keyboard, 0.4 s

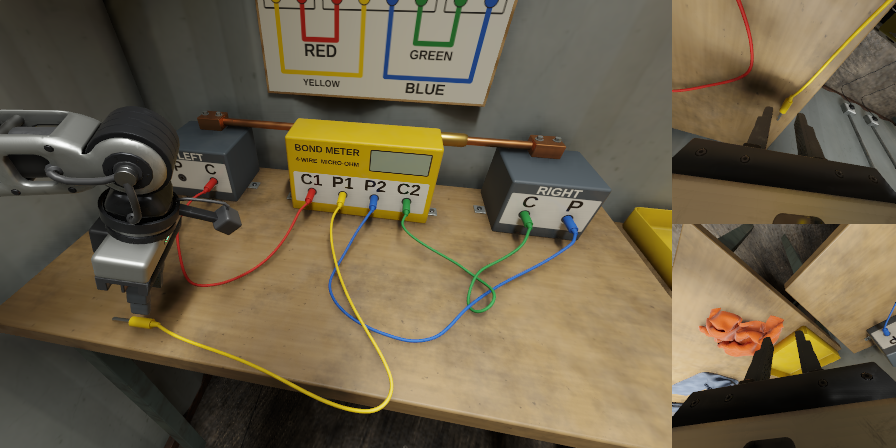R 466 212 42, 26 93 27, -72 0 69, 32. L -243 328 247, -32 95 -2, 6 0 -100, 32. Base. Head 18 41. Camera 396, 0 65 76, 100 0 0

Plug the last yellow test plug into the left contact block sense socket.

L> a9 f11 s5
